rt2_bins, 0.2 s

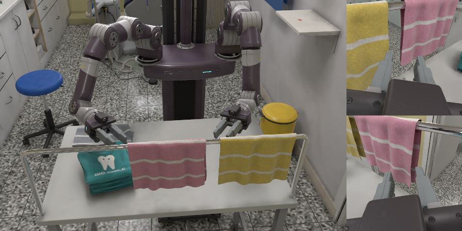R 636 -312 1015, 77 63 -13, 64 -75 15, 37. L 635 37 1011, 76 -64 -14, -65 -74 -15, 37. Base. Camera 1493 -202 1696, -82 7 -57, 9 100 -1

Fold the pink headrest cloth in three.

0 146 137 121 128 130 137 155 145 111 126 128 128 128 155 128 128 128
